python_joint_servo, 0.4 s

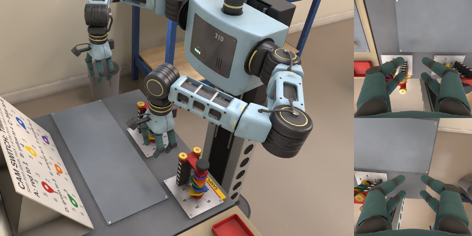R joints 89 66 -82 124 -87 96 -31, 395 -233 176, 0 0 -100, -1 -100 0, 30, tips 19 -23 131, 19 23 131, -19 23 131, -19 -23 131. L joints 93 48 -86 113 -86 94 -30, 427 154 181, -1 -1 -100, -10 -100 1, 35, tips 19 25 131, 19 -26 131, -19 -25 131, -19 25 131. Torso joints 725. Camera 853 699 887, -50 -56 -65, -79 60 9
right.servo_j([1.551, 1.151, -1.435, 2.164, -1.518, 1.671, -0.546])
right.gripper.move(0.030)
right.move_thumb(0.019, -0.023, 0.131)
right.move_index(0.019, 0.023, 0.131)
right.move_middle(-0.019, 0.023, 0.131)
right.move_ring(-0.019, -0.023, 0.131)
left.servo_j([1.615, 0.837, -1.497, 1.980, -1.494, 1.649, -0.523])
left.gripper.move(0.035)
left.move_thumb(0.019, 0.025, 0.131)
left.move_index(0.019, -0.026, 0.131)
left.move_middle(-0.019, -0.025, 0.131)
left.move_ring(-0.019, 0.025, 0.131)
torso.move(0.725)

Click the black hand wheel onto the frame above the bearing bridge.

right.move_index(0.019, 0.023, 0.132)
right.move_middle(-0.019, 0.024, 0.131)
right.move_ring(-0.019, -0.024, 0.131)
left.servo_j([1.604, 0.859, -1.506, 1.969, -1.518, 1.638, -0.557])
left.move_thumb(0.018, 0.026, 0.132)
left.move_ring(-0.019, 0.026, 0.131)
